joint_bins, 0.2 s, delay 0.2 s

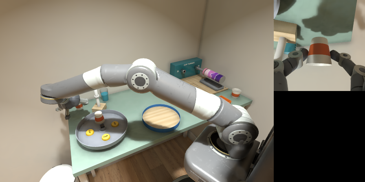R joints -34 55 4 54 -75 82 -16, 796 290 95, 53 -48 -70, 67 74 0, 44, tips 0 -36 175, 30 117 164, 0 32 178, -30 116 164. Torso joints 630. Base. Camera 3 535 614, 63 -58 -52, -70 -71 -5

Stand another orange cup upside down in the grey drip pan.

136 101 136 157 139 128 130 67 128 128 128 128 128 128 128 128 128 128 127 128 127 128 128 128
